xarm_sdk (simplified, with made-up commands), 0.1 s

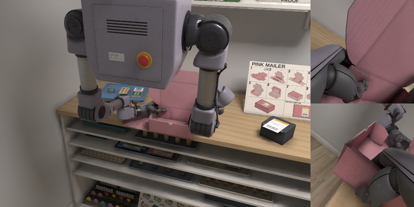R 379 -146 877, -5 5 -100, -12 99 6, 2, tips 16 42 122, 22 60 124, 5 59 125, -12 58 122, -30 57 110. L 452 43 914, 4 -98 -19, -99 -2 -13, 2, tips 17 -48 120, 22 -67 125, 5 -64 124, -12 -62 122, -31 -62 110. Base. Camera -786 -328 1593, 85 29 -44, 33 -94 1
right.set_servo_cartesian([378.9, -146.1, 877.1, 176.8, -2.8, -173.2])
right.set_gripper_position(20)
right.move_thumb(16.1, 42.2, 122.3)
right.move_index(21.6, 60.1, 124.5)
right.move_middle(5.0, 58.9, 124.6)
right.move_ring(-11.7, 57.6, 122.1)
right.move_little(-30.1, 56.7, 109.6)
left.set_servo_cartesian([451.6, 42.8, 914.3, -146.8, -76.7, -121.5])
left.set_gripper_position(20)
left.move_thumb(17.5, -48.2, 119.6)
left.move_index(22.2, -66.6, 125.3)
left.move_middle(5.0, -64.3, 124.5)
left.move_ring(-12.1, -61.5, 122.0)
left.move_little(-31.1, -61.7, 109.6)
base.move(0.0, 0.0, 0.0)

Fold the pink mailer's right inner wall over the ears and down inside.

right.set_servo_cartesian([376.1, -146.7, 875.1, 177.1, -3.0, -173.7])
right.set_gripper_position(0)
right.move_thumb(21.4, 78.9, 99.9)
right.move_index(19.5, 38.3, 114.7)
right.move_middle(5.0, 46.1, 119.2)
right.move_ring(-11.6, 50.7, 119.7)
right.move_little(-30.1, 54.5, 109.1)
left.set_servo_cartesian([446.8, 42.4, 907.4, -151.2, -76.7, -117.4])
left.set_gripper_position(0)
left.move_thumb(20.2, -75.4, 102.4)
left.move_index(20.3, -41.9, 116.2)
left.move_middle(5.0, -53.8, 120.2)
left.move_ring(-11.1, -55.4, 120.0)
left.move_little(-31.3, -61.6, 109.7)
base.move(0.1, -0.1, 0.0)
